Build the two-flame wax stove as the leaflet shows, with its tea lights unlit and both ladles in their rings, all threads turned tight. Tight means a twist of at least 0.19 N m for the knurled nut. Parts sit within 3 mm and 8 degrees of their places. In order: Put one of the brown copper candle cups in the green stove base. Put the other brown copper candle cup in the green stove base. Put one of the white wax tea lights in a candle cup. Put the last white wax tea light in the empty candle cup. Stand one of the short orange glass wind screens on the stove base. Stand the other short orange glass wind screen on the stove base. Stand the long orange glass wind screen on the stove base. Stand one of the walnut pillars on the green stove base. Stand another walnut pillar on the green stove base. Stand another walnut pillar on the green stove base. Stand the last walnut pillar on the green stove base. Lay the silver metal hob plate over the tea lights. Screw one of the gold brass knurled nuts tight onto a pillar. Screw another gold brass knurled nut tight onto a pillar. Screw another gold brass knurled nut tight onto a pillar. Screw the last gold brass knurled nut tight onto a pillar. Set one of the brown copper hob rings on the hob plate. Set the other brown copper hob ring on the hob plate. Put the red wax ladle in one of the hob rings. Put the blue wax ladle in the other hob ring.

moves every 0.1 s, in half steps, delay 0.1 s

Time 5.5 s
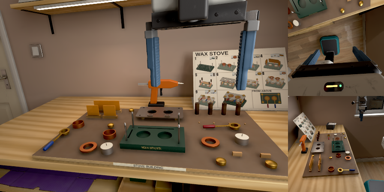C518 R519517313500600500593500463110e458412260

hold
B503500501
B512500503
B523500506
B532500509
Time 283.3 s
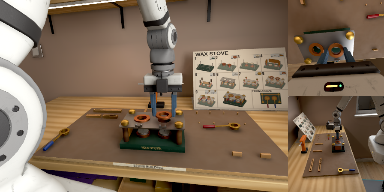C518 R513556375499600500598500481049e485424325

hold
hold
R500500500
hold
hold
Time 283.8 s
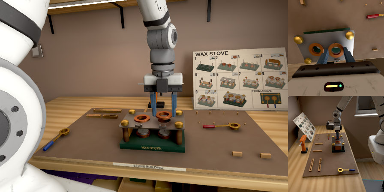C518 R514556375499600500598500481049e485424325

hold
R500506502
R500512502
R500510502500498500500
R500506500
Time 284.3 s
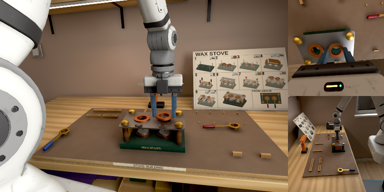C518 R514557376499600500598500481049e485425327

R500504500
R500506500
R500506500
R500506500
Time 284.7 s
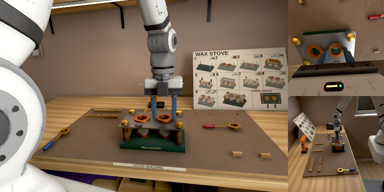C518 R514559376499600500598500482049e486426328

hold
hold
R500500500502500500511
hold
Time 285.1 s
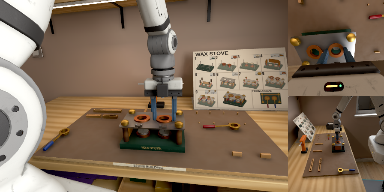C518 R514560376499600500598500482049e486426328

hold
hold
hold
hold
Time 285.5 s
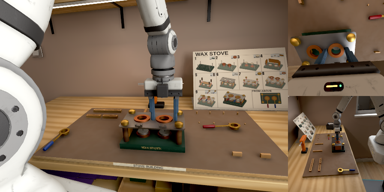C518 R514560376500600501598501482060e486426328

R500496500
R502478500498504500500
R510460503500512498466
R537456514500538498500
R566464524500566498500
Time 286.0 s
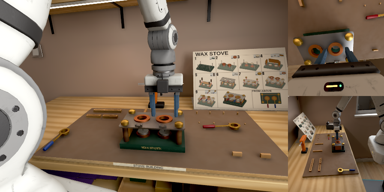C518 R515555376500600500598500478060e485424325

R582480531500580496500
R584494530502586494500
R582502531502586494500
R584506530504586494500
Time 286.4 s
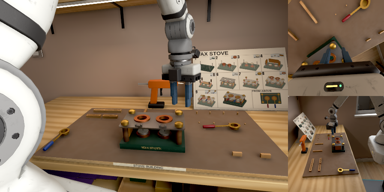C518 R533550383503600500564498424028e493429329

R586518530504586494500
R582534531504584496500
R570560525504572496500
R553578520504556496500
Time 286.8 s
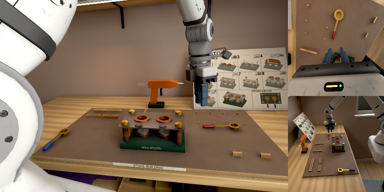C518 R551556390506600498507498400026e504439337

R531574512504534496500
R512556505
R500528500502502498500
R498508500
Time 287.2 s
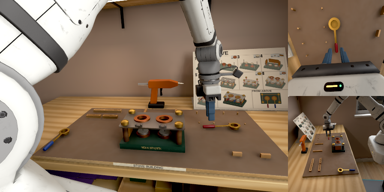C518 R557570392507600499485500401026e509447342

R500500500500500500500
hold
hold
hold
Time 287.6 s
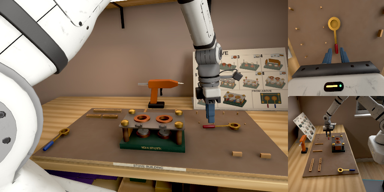C518 R557571392507600499485500401026e510447342

R498514498
R498530496500498500500
R498536498
R500530498500500500474
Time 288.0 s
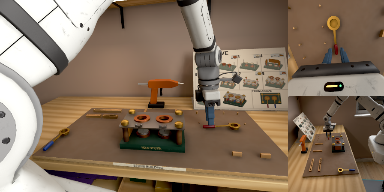C518 R557575392507600499486500401026e511450343

R500518498
R500506500
hold
hold
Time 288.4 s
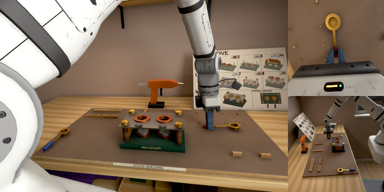C518 R557578392507600499486500401012e512451344

hold
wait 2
R500480498
R496456498500498500500
R487428493500492500500
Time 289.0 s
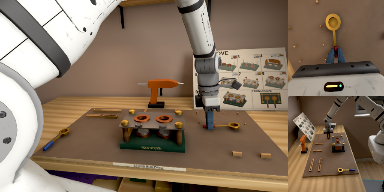C518 R557577392507600499486500401011e511450344

R475410488500484502500
R458408477498472502500
R440420468496460502500
R425440461496450502500
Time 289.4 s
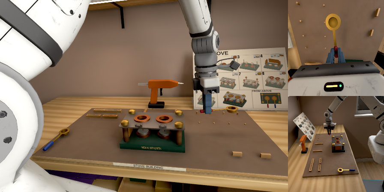C518 R551559389507600500498500400011e503438336

R415458458496442504500
R409472454496438504500
R407484452496436504500
R404494450496436504500
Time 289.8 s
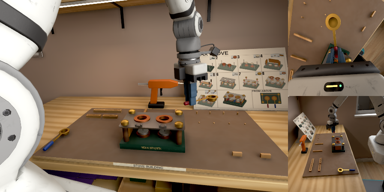C518 R531549378505600500545498411011e488424323

R404500450496436506500
R404502450498434506500
R405506452498434504500
R405512452498436504500
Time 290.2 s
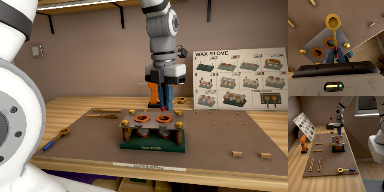C518 R510549367502600500582498443011e477418314

R411516456500442504500
R434522466500456504500
R460524479500472502500
R483516491500488502500
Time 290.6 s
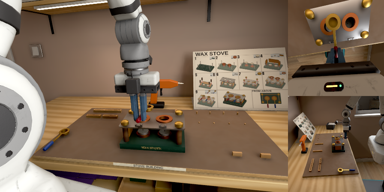C518 R494552359500600500597500476011e473416311

R496506498
R500500500500500500500
hold
hold
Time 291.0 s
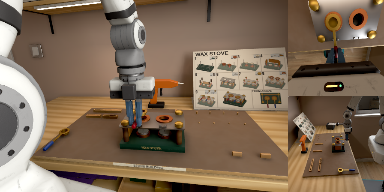C518 R492554358500600500598500482011e473417312

R500500500
hold
hold
R500506500
R500510498500502500500
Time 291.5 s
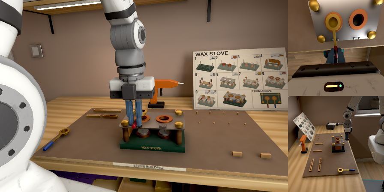C518 R492555358500600500598500482011e473417313

R500510500
R500510500
R500512500
R500514500
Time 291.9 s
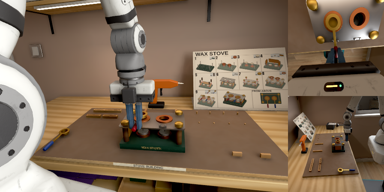C518 R492557358500600500598500481011e473418314

R500512500
R500510500
R500506500
hold
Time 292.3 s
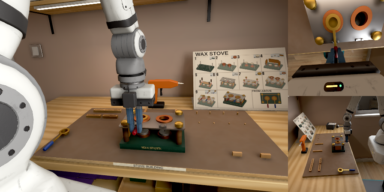C518 R492559358500600500598500481011e475419317

hold
R500500498500500500512
hold
hold
hold
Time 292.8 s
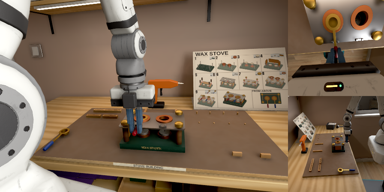C518 R492560358500600500598500481019e475419317

R498496500
R498480502
R490462503500500500504
R456460507
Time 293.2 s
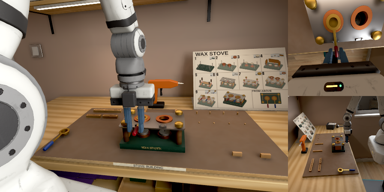C518 R492557358500600500598500481026e473417313

R421468515502500500500
R401482521
R397492521504500500500
R395498523
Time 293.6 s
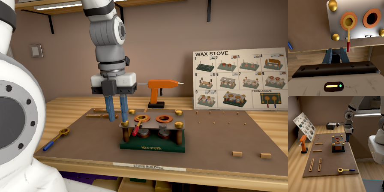C518 R475551361500600501598500481027e464415309

R393500523504500502500
R393502523504500502500
R395504521
R395508521502500502500
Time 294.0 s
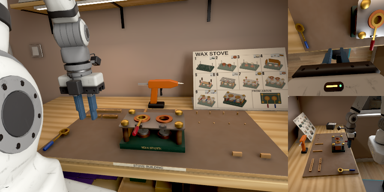C518 R452551366501600504598500481027e456416312

R395514523504498502500
R397526521504498500500
R401536521
R415556518502500502500
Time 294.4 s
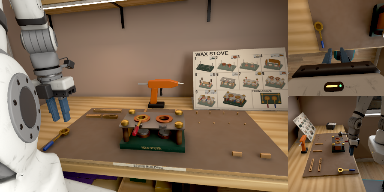C518 R432554370501600506598500481027e448418317

R433570514
R460566509502500502500
R482552503
R496528500
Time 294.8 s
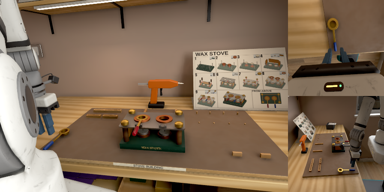C518 R418567373501600507598500481027e437426329

hold
R500502500
hold
R500500500
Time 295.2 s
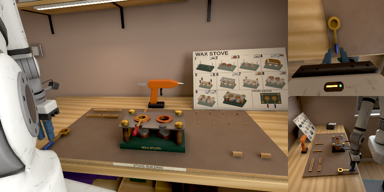C518 R417571373501600508598501481027e435428332

hold
hold
R500516500
R502532502
R502536502
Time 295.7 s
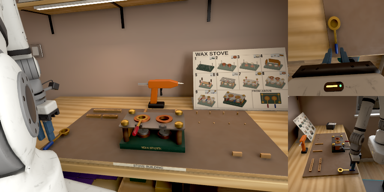C518 R417573373501600508598501481027e434430335

R500530500500498500474
R500518498
hold
R500502500
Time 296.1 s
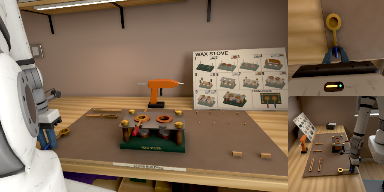C518 R418578373501600507598500482026e432433338

hold
hold
hold
hold
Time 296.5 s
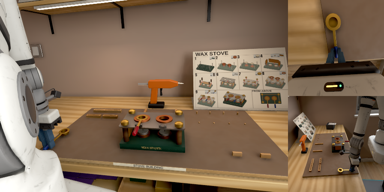C518 R418578373501600508598500482011e432433338

hold
R500482500
R504460500
R518434497
R534420494
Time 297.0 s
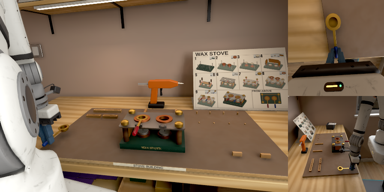C518 R419570373501600508598501482011e436428332

R553422488498502500500
R571432483
R585448482498500498500
R593462482498500498500
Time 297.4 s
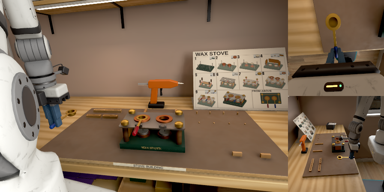C518 R431556370500600507598501482011e446420321

R597474482
R599482479496500500500
R601490479
R601494481498500498500
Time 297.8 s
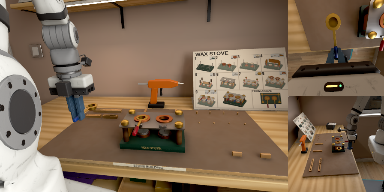C518 R455551366499600505598502482011e458415311

R601498479498500498500
R603500477498500498500
R603502479496500498500
R603502479
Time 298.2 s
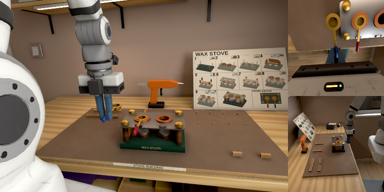C518 R477551361499600503598501482011e466415308

R603502481498500498500
R603502479498500498500
R601504479496500498500
R595508482
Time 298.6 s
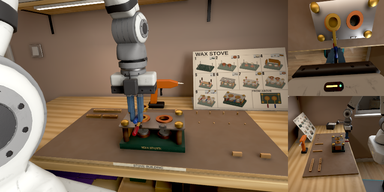C518 R499551357499600501598501482011e474416309

R573516487
R547520491498500498500
R522514497
hold
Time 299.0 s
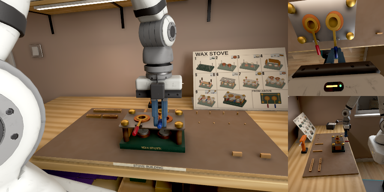C518 R510554355499600500598501482011e480418312

hold
hold
hold
R500506500
R498512500
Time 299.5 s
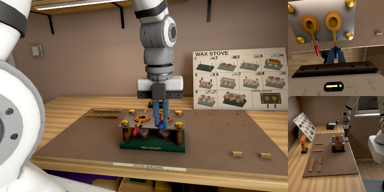C518 R510554355500600500598500482011e481418313

R500512500
R500510500
R500510500
R500512500
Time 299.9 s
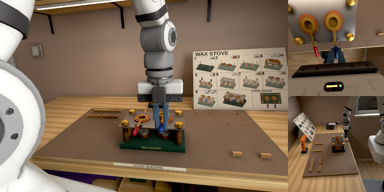C518 R510557355500600500598500482011e482419315

R500514500
R500512500
R500506500
hold
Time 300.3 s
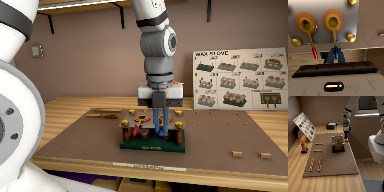C518 R510560355500600500598500482011e483420317

hold
R500500500500500500512
hold
hold
hold
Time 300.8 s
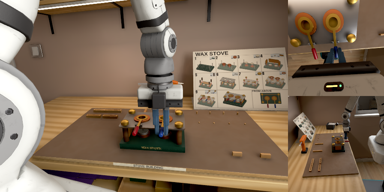C518 R510560355500600500598500482017e483420317

R498496498
R500484498
R500468500500500500540
R498448504500502500540
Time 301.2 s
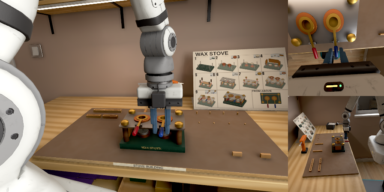C518 R510557355500600500598500482027e481419314

R495432508500500500540
R493420515500500500540
R489416519500500500540
R487418523500500500540
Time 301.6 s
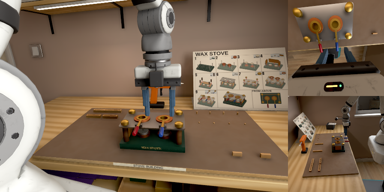C518 R508542357500600500598500481063e473414303

R487424523500500500533
R493442516
R495462512
R498480506
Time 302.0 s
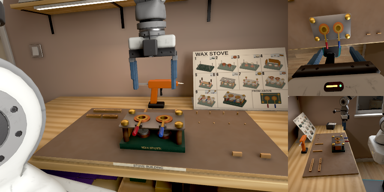C518 R506528361500600500598500481094e468413297

hold
R500500500
hold
hold
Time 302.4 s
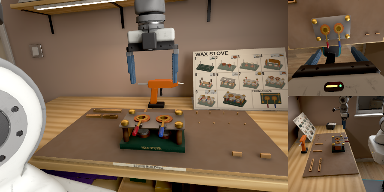C518 R506526362500600500598500481100e468413297

hold
hold
hold
hold
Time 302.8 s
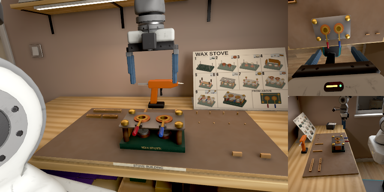C518 R506526362500600500598500481100e468413297

hold
hold
hold
hold
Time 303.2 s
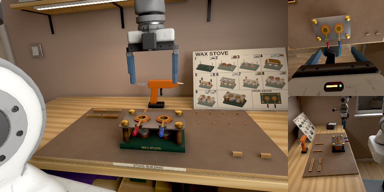C518 R506526362500600500598500481100e468413297

done
